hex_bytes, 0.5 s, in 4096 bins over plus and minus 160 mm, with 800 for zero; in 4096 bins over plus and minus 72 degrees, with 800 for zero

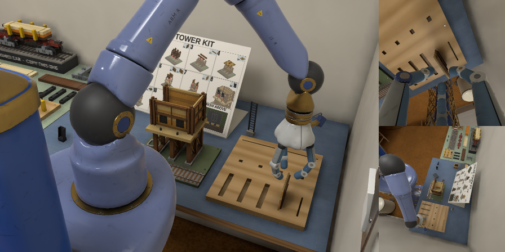R 250 627 737, -1 100 -4, 9 -3 -100, 34, tips 0 -25 147, 21 13 147, -22 12 147. Base. Camera 733, 1 56 83, 100 -1 0

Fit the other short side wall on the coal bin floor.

7FE7FD87D82C80C7F2C24800800800800800800800800800800800800
